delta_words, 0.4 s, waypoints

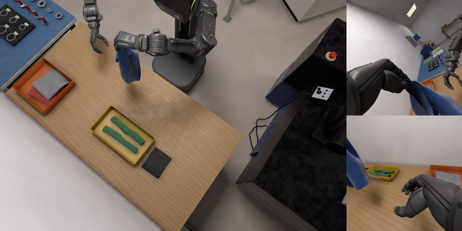R -405 1093 733, 57 71 -41, -59 0 -81, 40, tips 12 13 104, 17 65 105, 3 66 105, -11 66 102, -23 68 92. L -231 799 557, -55 82 16, 79 57 -23, 0, tips 13 -35 104, 18 -45 106, 3 -39 106, -11 -38 102, -24 -40 91. Base. Camera 2095, 0 96 28, 100 0 0

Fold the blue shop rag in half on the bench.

R right 1 tipaway 0 open 1t500500500i500500500m500499500r500499500l500499500 L right 1 tipaway 0t505463476i497526486m502511493r500500500l500499500 B435539522
